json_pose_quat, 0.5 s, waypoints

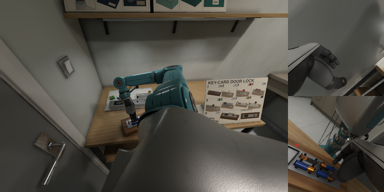R 228 -423 912, -13 -8 -99, -48 87 0, 10, tips 15 30 124, 15 65 125, 7 45 65. L 117 267 790, 34 -92 -18, -94 -35 -1, 38, tips 15 -20 124, 21 -74 125, 4 -74 125. Base. Head -76 40. Camera 81 -82 1396, 19 -74 -65, -97 -25 0
{"right": {"position": [0.228, -0.423, 0.912], "rotation": [0.074, 0.249, -0.965, 0.021], "gripper": 0.010, "thumb": [0.015, 0.030, 0.124], "index": [0.015, 0.065, 0.125], "middle": [0.007, 0.045, 0.065]}, "left": {"position": [0.117, 0.267, 0.790], "rotation": [0.365, 0.628, -0.440, 0.528], "gripper": 0.038, "thumb": [0.015, -0.020, 0.124], "index": [0.021, -0.074, 0.125], "middle": [0.004, -0.074, 0.125]}, "base": [0.000, 0.000, 0.000], "head": [-1.321, 0.707]}

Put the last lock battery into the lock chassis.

{"right": {"position": [0.260, -0.457, 0.916], "rotation": [0.126, -0.063, -0.990, -0.008], "gripper": 0.011, "thumb": [0.015, 0.029, 0.124], "middle": [0.006, 0.044, 0.073]}, "left": {"gripper": 0.039, "thumb": [0.015, -0.019, 0.124]}}
